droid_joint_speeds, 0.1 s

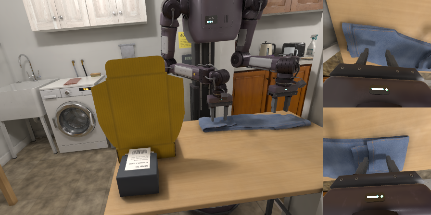R joints -13 8 -34 103 3 -88 37, 317 -55 45, -1 0 -100, -9 -100 0, 53. L joints -9 -9 19 104 -68 -95 47, 364 228 75, 0 0 -100, -1 -100 0, 50. Torso joints 882. Base. Camera 1115 -391 436, -93 7 -35, 10 99 -8

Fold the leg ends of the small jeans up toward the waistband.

[0.10, -0.03, -0.10, -0.09, 0.07, -0.02, 0.12, 0.58, 0.00, 0.00, 0.00, 0.00, 0.00, 0.00, 0.00, 0.55, 0.000, 0.000, 0.000, 0.00]
